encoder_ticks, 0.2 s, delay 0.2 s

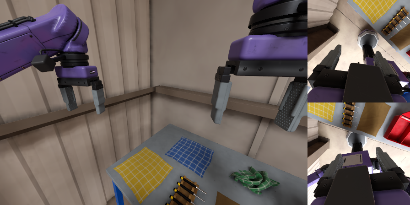R joints 170 16 55 68 52 -162 118, 343 -105 555, 0 0 -100, 0 -100 0, 94. L joints 169 37 44 75 36 -164 100, 401 295 513, 0 0 -100, 0 -100 0, 94. Torso joints 741. Base. Head 13 21. Camera 141 20 647, 91 20 -35, 22 -98 0
3980,2228,2679,2824,2644,210,3386,94,3974,2465,2552,2899,2452,184,3187,94,741,0,0,2048,2192,2283

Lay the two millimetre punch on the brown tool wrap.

3981,2227,2679,2824,2644,210,3386,94,3975,2467,2553,2902,2450,185,3187,94,741,0,0,1898,2192,2283
